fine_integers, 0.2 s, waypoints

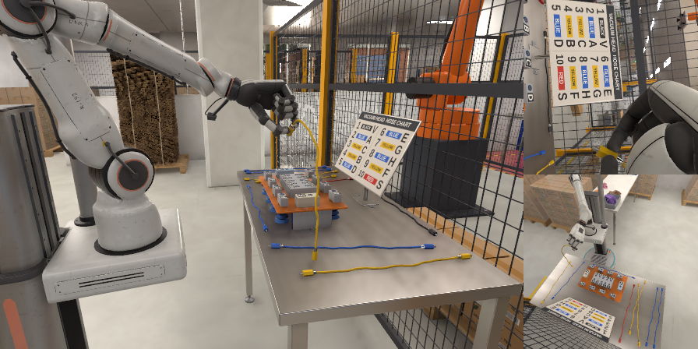R 521 59 1234, 50 -57 -66, 85 47 24, 0, tips 25 52 154, 26 79 156, 9 64 89, -14 61 80, -32 59 72. Base. Camera 170 -780 1368, 28 92 -28, 96 -29 -1
52144,5852,123448,12796,19157,-2693,0,2541,5170,15364,2592,7933,15620,916,6365,8928,-1424,6130,7973,-3163,5929,7250,0,0,0

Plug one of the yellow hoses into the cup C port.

48777,7961,122773,13261,20144,-3602,0,2780,7319,14212,3091,5893,14295,911,6388,8975,-1439,6157,7951,-3091,5980,7294,-5,-14,0
